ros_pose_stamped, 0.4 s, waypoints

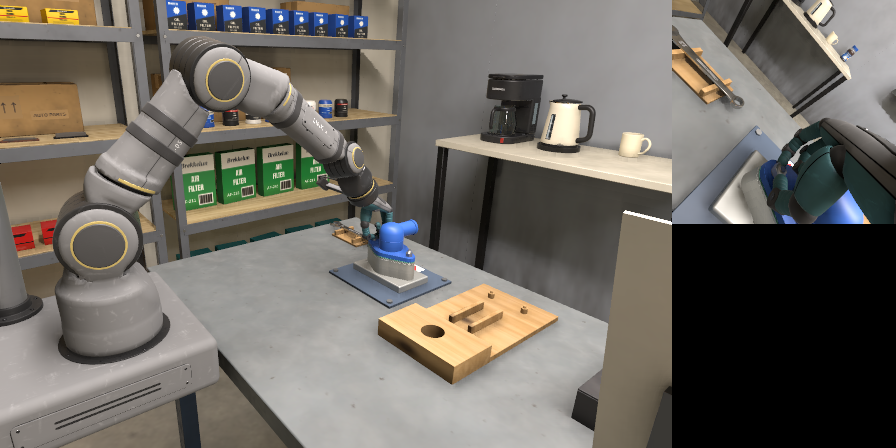R 595 31 893, -1 0 -100, 100 0 -1, 2, tips 11 28 91, 17 48 93, 6 37 63. Base. Camera -43 -661 1266, 57 75 -34, 80 -60 2
pose: {position: {x: 0.5947, y: 0.0313, z: 0.8927}, orientation: {x: -0.706, y: -0.709, z: 0.000, w: 0.004}}
gripper: {position: 0.0024}
thumb: {thumb_x: 0.0115, thumb_y: 0.0278, thumb_z: 0.0908}
index: {index_x: 0.0174, index_y: 0.0485, index_z: 0.0927}
middle: {middle_x: 0.0057, middle_y: 0.0370, middle_z: 0.0632}
base: {forward: 0.0000, left: 0.0000, turn_left: 0.000}

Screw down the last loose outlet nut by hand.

pose: {position: {x: 0.5945, y: 0.0313, z: 0.8928}, orientation: {x: -0.706, y: -0.708, z: 0.000, w: 0.003}}
gripper: {position: 0.0052}
thumb: {thumb_x: 0.0158, thumb_y: 0.0250, thumb_z: 0.0902}
index: {index_x: 0.0149, index_y: 0.0514, index_z: 0.0917}
middle: {middle_x: 0.0057, middle_y: 0.0373, middle_z: 0.0625}
